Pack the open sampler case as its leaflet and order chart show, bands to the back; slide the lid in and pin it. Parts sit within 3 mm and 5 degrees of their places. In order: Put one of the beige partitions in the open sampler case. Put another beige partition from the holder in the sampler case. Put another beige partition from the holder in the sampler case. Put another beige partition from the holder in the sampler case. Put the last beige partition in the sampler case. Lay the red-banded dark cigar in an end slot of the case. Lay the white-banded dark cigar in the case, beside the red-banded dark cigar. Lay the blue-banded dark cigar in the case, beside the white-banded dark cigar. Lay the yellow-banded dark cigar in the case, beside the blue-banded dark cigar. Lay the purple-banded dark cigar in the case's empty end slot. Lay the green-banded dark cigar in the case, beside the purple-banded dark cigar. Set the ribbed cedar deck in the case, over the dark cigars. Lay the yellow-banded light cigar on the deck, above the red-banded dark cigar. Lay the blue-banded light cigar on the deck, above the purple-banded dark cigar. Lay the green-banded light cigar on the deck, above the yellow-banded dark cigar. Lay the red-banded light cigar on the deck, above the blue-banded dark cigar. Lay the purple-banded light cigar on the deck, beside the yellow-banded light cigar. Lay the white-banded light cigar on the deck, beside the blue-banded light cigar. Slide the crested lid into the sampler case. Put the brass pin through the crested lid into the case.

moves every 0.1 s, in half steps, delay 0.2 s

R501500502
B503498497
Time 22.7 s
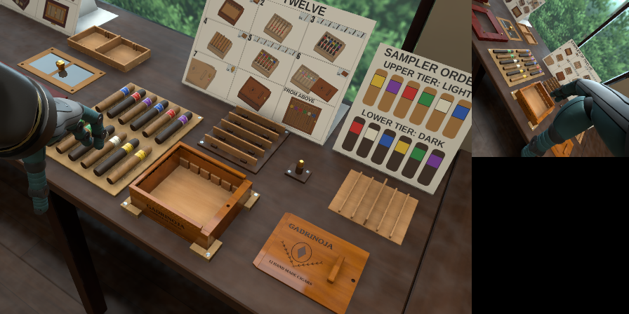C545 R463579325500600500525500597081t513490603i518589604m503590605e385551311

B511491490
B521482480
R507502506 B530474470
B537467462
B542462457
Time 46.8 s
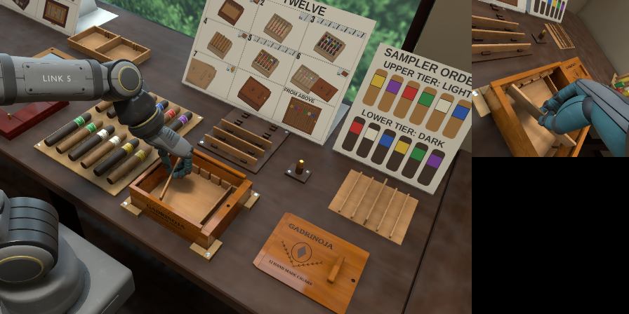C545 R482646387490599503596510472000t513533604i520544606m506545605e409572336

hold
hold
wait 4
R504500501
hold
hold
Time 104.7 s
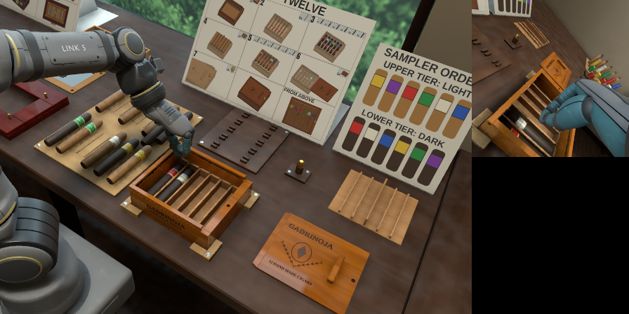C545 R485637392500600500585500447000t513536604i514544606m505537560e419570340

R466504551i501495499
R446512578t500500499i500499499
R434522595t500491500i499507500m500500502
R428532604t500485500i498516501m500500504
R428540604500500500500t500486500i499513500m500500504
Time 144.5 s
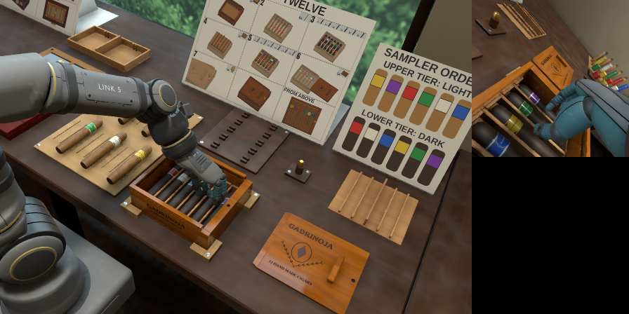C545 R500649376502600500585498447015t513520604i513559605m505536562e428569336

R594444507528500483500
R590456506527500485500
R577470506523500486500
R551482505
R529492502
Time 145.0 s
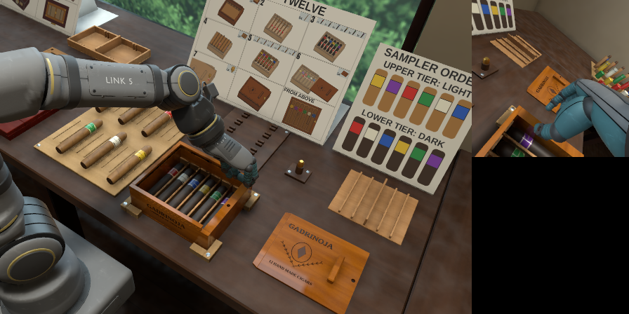C545 R516637378511598517585500447015t513520604i513559605m505536562e428569335

hold
hold
hold
R500500500
Ri500501501
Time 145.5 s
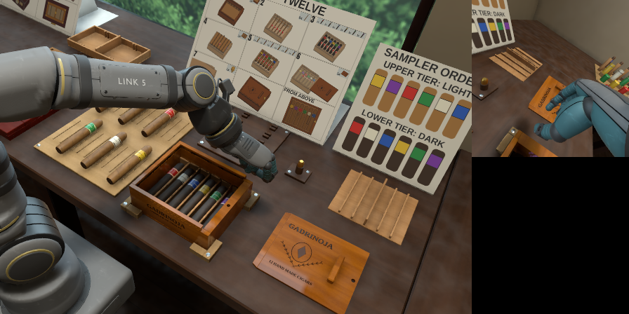C545 R522634378515596523585500447015t513520604i513559605m505536562e430568336

Rt500493502i500508502m500501510
Rt500482501i501518501m499512529
Rt500475499i504524499m498532539
Rt500477497i506521498m499545531
Rm501541515
Rt500492499i504506499m502526503
Rm502512500
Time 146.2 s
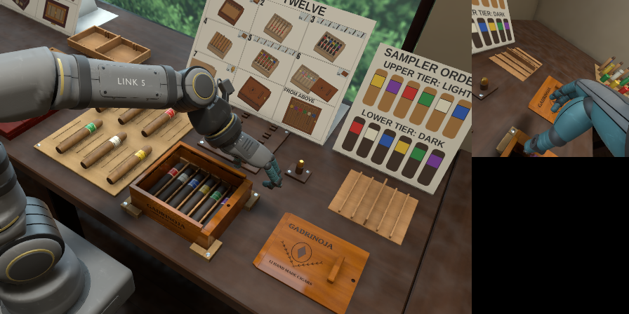C545 R522634378515596523585500447072t513494604i517586605m504571605e430568336

hold
hold
R532504505t500510501i500495500m500495499
R562506508t500515501i500489500m500489499
R597514512t500515501i500489500m500489500
R613518513t500513500m500487500
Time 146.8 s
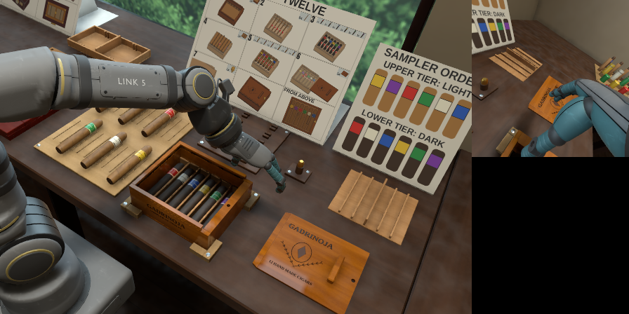C545 R523634379515596523585500447081t513491604i520586605m506588605e431568337

R623522513t500513500i501493499m500488500
R625526514t500513500i500489500m500488500
R627526515t500513500i500488500m500488500
R627528515t500510500i500488500m500488500
R627528515t500509500i500488500m500488500
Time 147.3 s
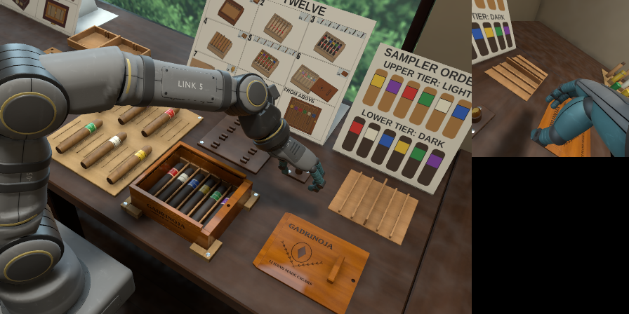C545 R545638381514596523585500447043t513514605i520570605m506569605e448571347

R627530515t500500499i500499500m500499500e605572527
R625530514t501506498i500497499m500497499
R623530515t500502500i500495500m500497500
R611530514t500501500i500497500m500497500
R591528510t500503499i500497499m500497499
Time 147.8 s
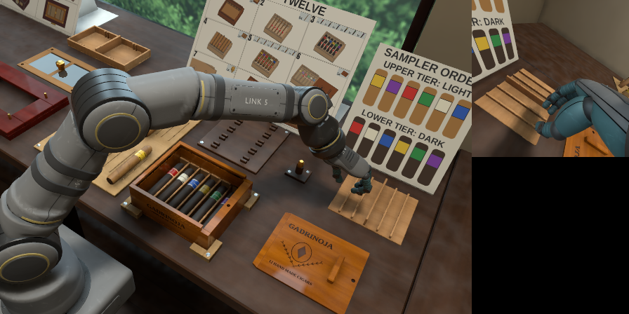C545 R571644385514596523585500447022t513524604i520558605m506557605e470584355

R558520507t500499500i500499500m499500500
Rt500502500i500498500m500498500
Rt500498501i500500501m500499501
Rt500500501m500499500
R502500501t500505499i500497499m500497499
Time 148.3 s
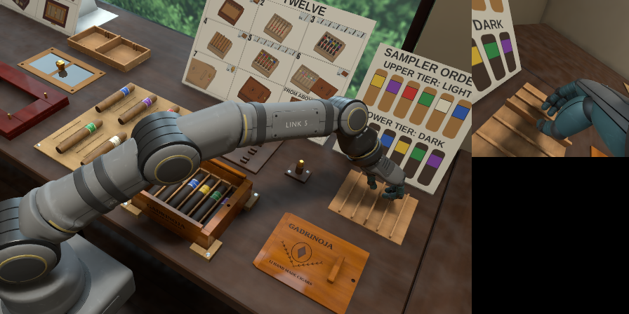C545 R587649387514596523585500447015t513526604i520554605m505553605e484602358

Rt500500501i500499500m500501500
Rt500499500m500501500
hold
R500510500
R498530499
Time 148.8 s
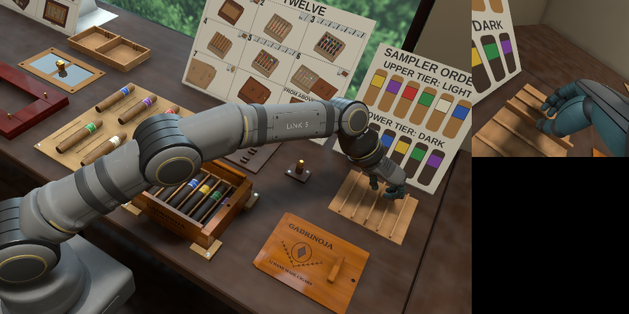C545 R588649387514596523585500447013t513527604i520553605m505553605e485602358

R498544499500502500500
R498544499
R500532500500500500500t500504500i500494499m500496500
Ri500494499
R500506500501498498500t500504500i500495500m500496500
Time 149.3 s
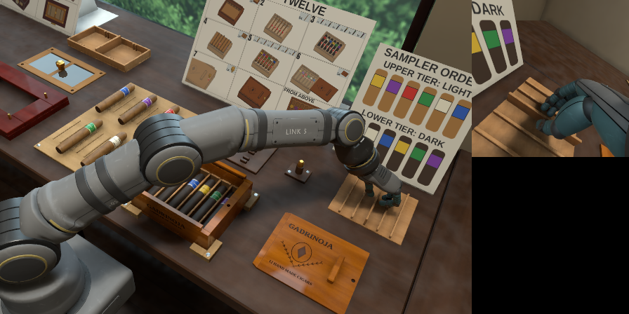C545 R588656386515596523584500446014t513526604i520553606m505553605e485603358

R500502500t500504500i500496500m500496500
Rt500504500i500496500m500496500
Rt500504500i500495500m500496500
Rt500499500i499500500m500495500
Rt500502499i499499499m500500499
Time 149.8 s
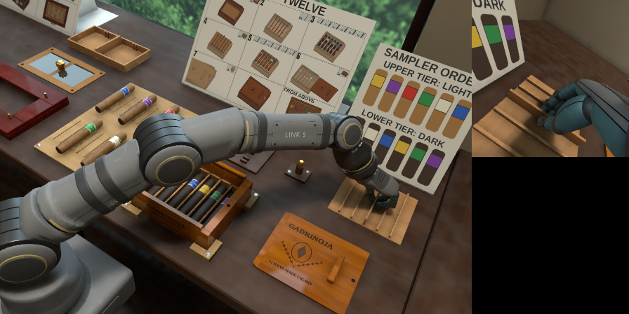C545 R588657386515596523585499447002t513531605i520546605m505546605e485603358

R498496501t500507498i499497499m500499499
R489476501t501512496i499495498m500498498
R473452498498500501500m500496498
R440442497494500500500i499494498m499495498
R409442496491500502500
